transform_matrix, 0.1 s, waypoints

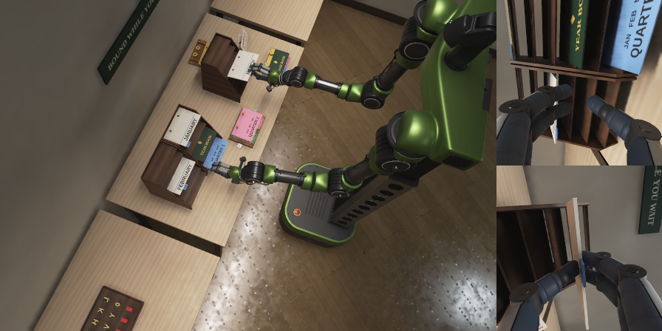R 653 -230 211, 100 -3 -1, 1 0 100, 0, tips 0 -6 144, 12 8 146, -12 8 146. L 642 289 156, 91 -4 -42, -42 2 -91, 18, tips 0 18 145, 12 -17 146, -12 -17 146. Base. Camera 434 808 1723, 5 -35 -94, -94 -32 7
right matrix: 0.033 0.009 0.999 0.653 0.999 0.000 -0.033 -0.230 -0.001 1.000 -0.009 0.211; gripper: 0.000; thumb: 0.000 -0.006 0.144; index: 0.012 0.008 0.146; middle: -0.012 0.008 0.146
left matrix: -0.038 -0.422 0.906 0.642 -0.999 0.016 -0.035 0.289 0.001 -0.907 -0.422 0.156; gripper: 0.018; thumb: 0.000 0.018 0.145; index: 0.012 -0.017 0.146; middle: -0.012 -0.017 0.146
base: 0.000 0.000 0.000

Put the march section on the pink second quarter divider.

right matrix: 0.032 0.067 0.997 0.607 0.999 0.002 -0.032 -0.163 -0.004 0.998 -0.067 0.171; thumb: 0.000 0.014 0.133; index: 0.012 -0.011 0.137; middle: -0.012 -0.009 0.138
left matrix: -0.036 -0.426 0.904 0.673 -0.999 0.014 -0.033 0.355 0.001 -0.905 -0.426 0.171
base: 0.001 0.000 0.000
